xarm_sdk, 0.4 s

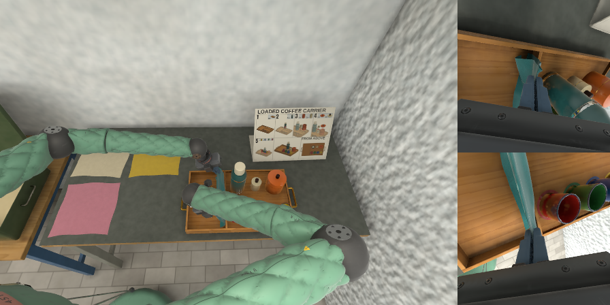R 579 -365 934, 10 -39 -92, 23 -89 40, 2. L 783 -313 934, 10 -39 -92, 23 -89 40, 2. Base. Camera 233 -463 1902, 57 10 -82, 22 -98 3
right.set_servo_cartesian([579.3, -364.8, 933.8, 156.3, -0.2, 14.7])
right.set_gripper_position(17)
left.set_servo_cartesian([783.3, -312.6, 933.5, 156.4, -0.1, 14.7])
left.set_gripper_position(15)
base.move(0.0, 0.0, 0.0)

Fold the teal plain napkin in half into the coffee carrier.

right.set_servo_cartesian([573.8, -341.6, 919.0, 152.5, 0.1, 14.7])
right.set_gripper_position(35)
left.set_servo_cartesian([777.2, -289.3, 918.1, 152.3, -0.3, 14.7])
left.set_gripper_position(13)
base.move(0.0, -0.1, 0.0)
